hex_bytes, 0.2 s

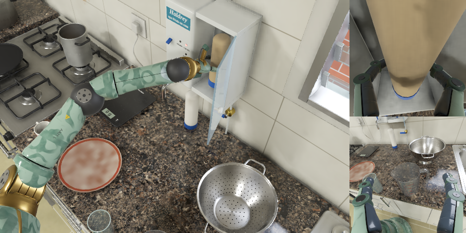R -109 718 114, 42 31 85, 89 7 -46, 83, tips 0 -50 96, 0 49 97. L 133 645 762, 73 35 59, 63 0 -78, 44, tips 0 29 96, 0 -26 97. Camera 1010, 0 76 65, 100 0 0

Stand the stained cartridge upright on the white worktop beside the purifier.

7FF8007FB8008008000008008008008008008007707FF657800800800A54800800800800800800
